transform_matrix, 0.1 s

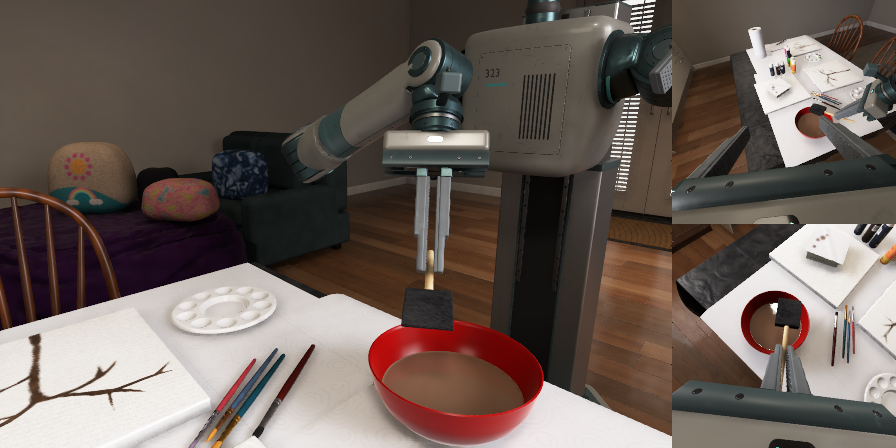R 611 144 138, 39 27 -88, 57 -82 0, 8. L 520 393 344, 76 -22 -61, -27 -96 2, 128. Camera 1027 439 327, -64 -72 -27, -74 67 -2
right matrix: 0.720 0.573 0.392 0.611 0.505 -0.820 0.271 0.144 0.477 0.003 -0.879 0.138; gripper: 0.008
left matrix: 0.590 -0.267 0.762 0.520 -0.146 -0.963 -0.225 0.393 0.794 0.021 -0.607 0.344; gripper: 0.128

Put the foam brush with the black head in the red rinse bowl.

right matrix: 0.697 0.608 0.379 0.605 0.532 -0.794 0.294 0.171 0.480 -0.003 -0.877 0.133; gripper: 0.000
left matrix: 0.588 -0.268 0.763 0.520 -0.148 -0.963 -0.225 0.392 0.795 0.020 -0.606 0.345
